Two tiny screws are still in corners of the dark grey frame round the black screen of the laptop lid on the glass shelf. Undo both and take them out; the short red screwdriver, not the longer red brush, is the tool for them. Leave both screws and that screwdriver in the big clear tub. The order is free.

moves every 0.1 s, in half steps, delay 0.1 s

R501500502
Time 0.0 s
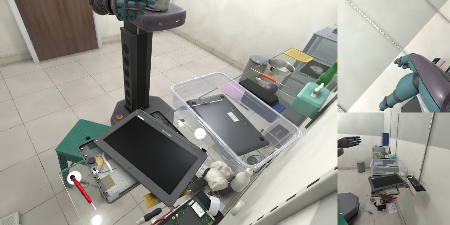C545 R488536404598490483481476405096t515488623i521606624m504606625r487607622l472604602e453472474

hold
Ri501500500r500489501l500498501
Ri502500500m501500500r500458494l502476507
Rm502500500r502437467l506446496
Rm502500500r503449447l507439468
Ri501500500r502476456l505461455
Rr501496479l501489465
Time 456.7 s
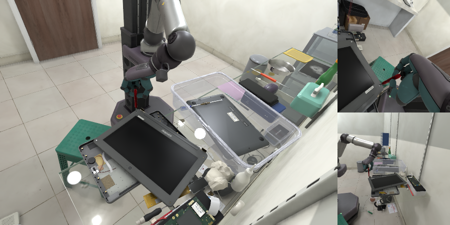C545 R484601369495600503401495513000t519535606i519556608m507545563r490543556l478542551e501539453

R498500501500454500500
R498500501500454500500
R498500501500454500500
R498500501500454500500
R498500501498454501500
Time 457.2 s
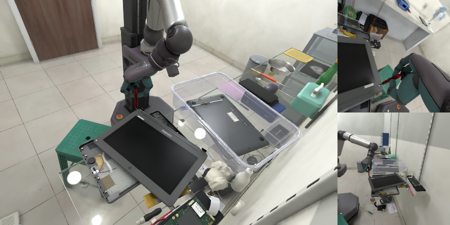C545 R484601369494600501402495481000t519535606i519556608m507545563r490543556l478542551e498532461

R498500501498454501500e477476536
R498500501500454500500
R497500500500454500500
R499498498500454500500
R500500500500456500500
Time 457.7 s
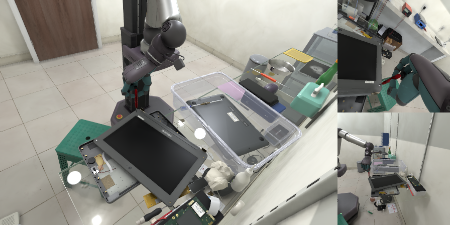C545 R484601369494600499413494451000t518535606i519556608m507545563r490543556l478542551e494527469

R500500500500456500500
R498500501500454500500
R498498501498454501500
R498498501500454500500
R498500501499454498500
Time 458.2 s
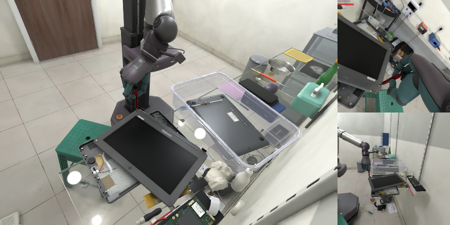C545 R484601368494600498433494426000t519535606i519556608m507545563r490543556l478542551e490524475

R497500500499454498500
R497498500499454498500
R500500500500456500500
R500500500500456500500
R500500500500454500500
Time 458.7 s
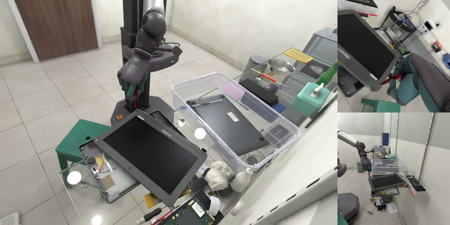C545 R484601368496600496460495409000t519535606i519556608m507545563r490543556l478542551e486522479

R500500500500454500500
R500500500500454500500
R500500500499454498500
R498500501499454498500
R498500501499454498500e440510501
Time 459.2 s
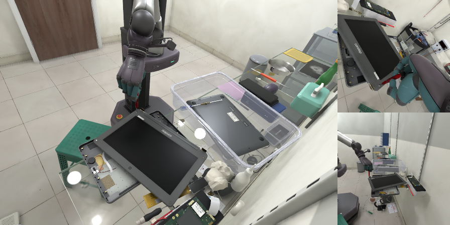C545 R484601368497600495491495401000t519535606i519556608m507545563r490543556l478542551e479522481

R500500500500454500500
R500500500498454501500
R500500500500454500500
R500500500500454500500
R500500500500454500500
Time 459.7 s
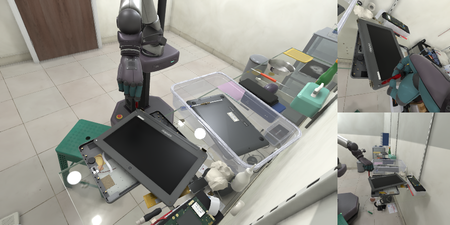C545 R484601368499600494522495403000t519535606i519556608m507545563r490543556l478542551e467524481

R500500500500454500500
R501500502500454500500
R501500502500454500500
R501500502499454498500
R501500502499454498500
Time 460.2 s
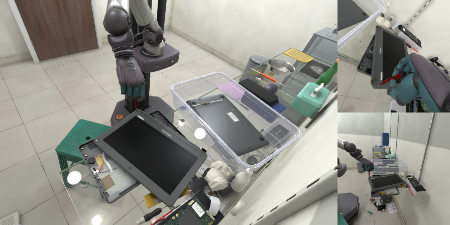C545 R485601367500600494552495415000t519535606i519556608m507545563r490543556l478542551e455530477

R501500502500454500500
R501500502500454500500
R501500502500454500500e456548466
R501500502500454500500
R501500502500454500500
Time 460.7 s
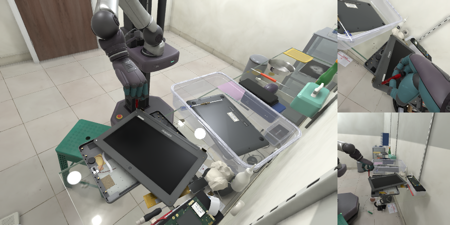C545 R485601367503600494576494436000t519535606i519556608m507545563r490543556l478542551e445538472

R501500502500454500500
R501500502500454500500
R501500502500454500500
R502500503500454500500
R502500503500456500500
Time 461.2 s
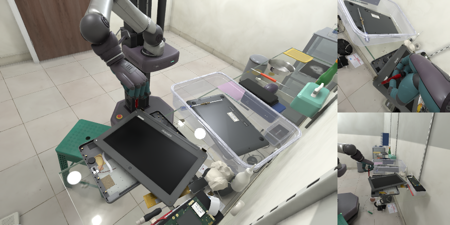C545 R485601367504600495593494463000t519535606i519556608m507545563r490543556l478542551e441547464

R502500503500456500500
R502500503501454502500
R502500503501454502500
R502500503501454502500
R502500503500454500500
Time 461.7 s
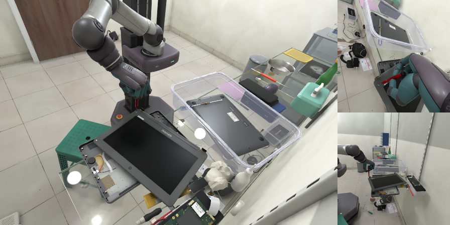C545 R486601368505600497600495494000t519535606i519556608m507545563r490543556l478542551e442555455

R502500503500454500500
R501500504500454500500
R501500504500454500500
R501500504500458500500t500504498i500494497
R502500503501470502500
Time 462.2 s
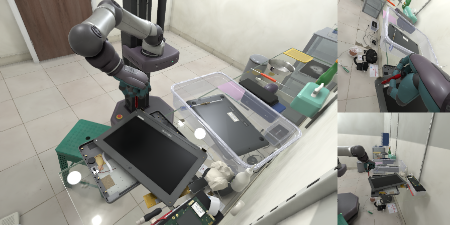C545 R486601368506600499596494526000t519535606i519556608m507545563r490543556l478542551e448562445

R502500503501482502500
hold
R500500503
hold
hold
R501498502
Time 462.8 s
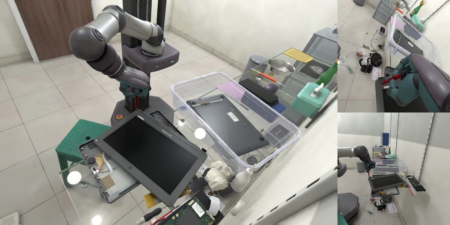C545 R486601368506600500593494536000t518535606i519555608m507545563r490543556l478542551e453565441

R501496502
R501492502
R500490503500506500500
R496490501498532501500
R493494501498562501500
R490496500497588500500e423438593
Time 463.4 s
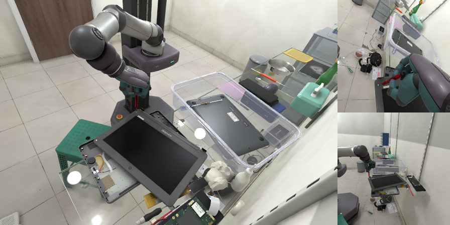C545 R486600368506600500594495533001t518535606i519555608m507545563r490543556l478542551e452564442

R494496502499598498500
R497496502498602497500
R497496502499604498500
R497498502499604498500
R495498504499604498500
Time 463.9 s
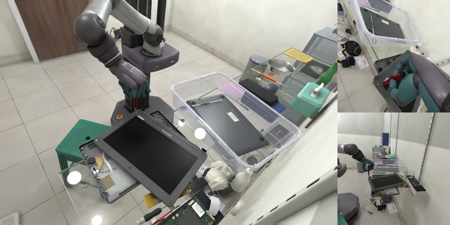C545 R485600367504600497595495470001t518535606i519555608m507545563r490543556l478542551e441550461

R498498504497602500500
R496498505497602500500
R498498504497602500500
R498498504497602500500
R498498504497602500500
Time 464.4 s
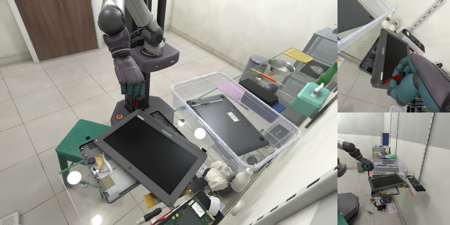C545 R484600368501600495552495415001t518535606i519555608m507545563r490543556l478542551e453531477

R498496504498602501500
R498494504498602501500e621468510
R498492504498602501500
R498492504498602501500
R500494503497602502500
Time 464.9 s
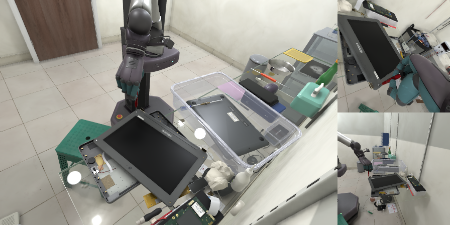C545 R483601368498600496484496401001t518535606i519555608m507545563r490543556l478542551e478521481

R500496503497604502500
R500498503500604503500e552524442
R500496503500604503500
R501498504501604502500
R504498505501604502500
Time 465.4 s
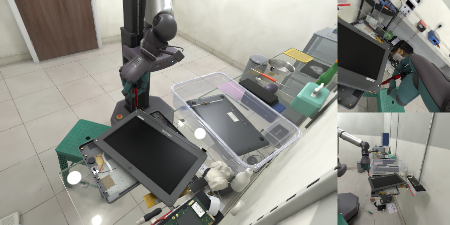C545 R483600369496600498424495436001t518535606i519555608m507545563r490543556l478542551e491524474

R504500505501602502500
R504500505501602502500
R504500505501602502500e529578404
R505500504503602500500
R505500504503596500500
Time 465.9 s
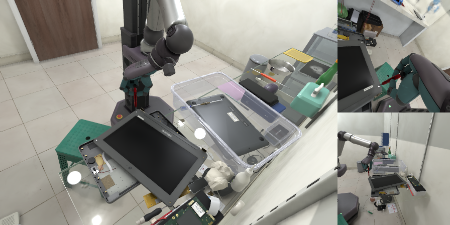C545 R483600369495600501400495502001t518535606i519555608m507545563r490543556l478542551e499535457

R502502503503570500500
R502504503
R501502504500516500500
hold
hold
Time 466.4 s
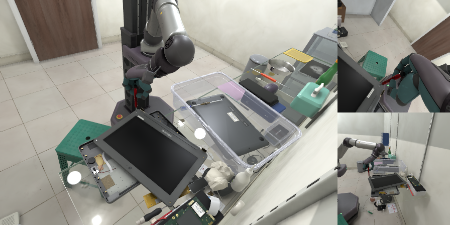C545 R484600369496600504411494545000t518535606i519555608m507545563r490543556l478542551e501547445

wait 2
R500500503
R500502503
hold
R500502503
hold
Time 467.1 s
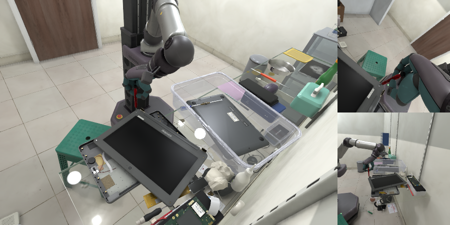C545 R484601370496600504411494545000t518535606i519555608m507545563r490543556l478542551e501547445

R500502503
hold
hold
hold
R498496501
R500494500
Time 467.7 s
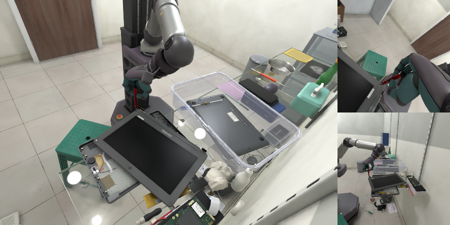C545 R484601370496600504411494545000t518535606i519555608m507545563r490543556l478542551e501547445

R503494498
R508496497
hold
R504502499
hold
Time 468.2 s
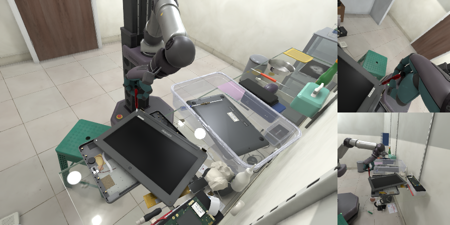C545 R485601369496600504411494545001t518535606i519555608m507545563r490543556l478542551e502548444

R501504502
hold
hold
R500500503
hold
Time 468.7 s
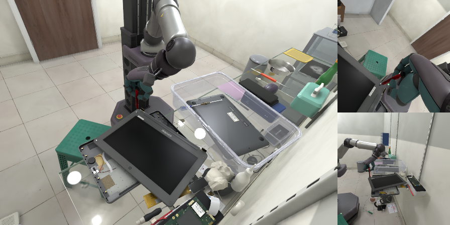C545 R485601369496600504411494545001t518535606i519555608m507545563r490543556l478542551e502548444

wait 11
R500500503
hold
hold
hold
hold
hold
R498494501
R498490501
R495490506
R493494511
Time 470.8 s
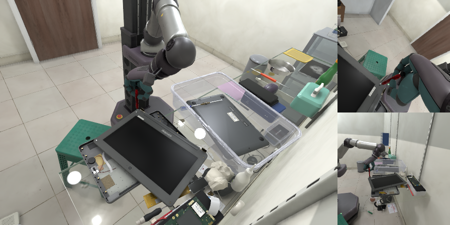C545 R485601369496600504411494545001t518535606i519555608m507545563r490543556l478542551e502548444

R493498511
R495500506
hold
hold
R500500503
hold
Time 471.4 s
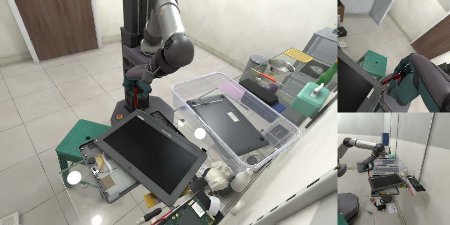C545 R484601370496600504411494545001t518535606i519555608m507545563r490543556l478542551e501547445

R500500503
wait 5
R498500501
hold
hold
hold
hold
R501500502
hold
hold
R500500503500486500500
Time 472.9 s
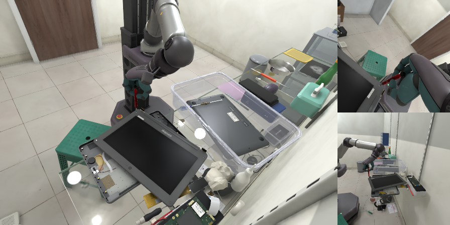C545 R484601370496600504411494545001t518535606i519555608m507545563r490543556l478542551e501547445

R500500503500470500500
R500498503500458500500
R498498501500454500500
R498500501500454500500
R498500501500454500500e487462538
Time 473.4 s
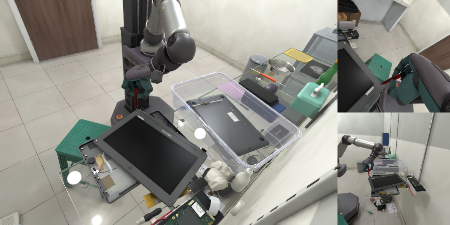C545 R484601370495600503403494525001t518535606i519555608m507545563r490543556l478542551e501542450

R498498501500454500500
R498498501500456500500
R497498500500454500500
R498500501500454500500
R498500501500454500500
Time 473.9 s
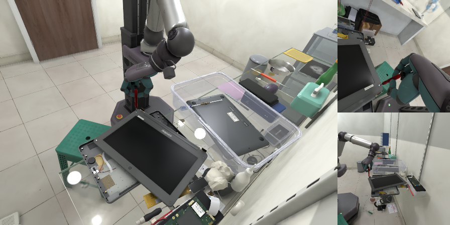C545 R484601369494600502400494493001t518535606i519555608m507545563r490543556l478542551e499535458

R498498501500454500500
R500498500500454500500
R498498501498456501500
R498498501498456501500
R498498501500454500500
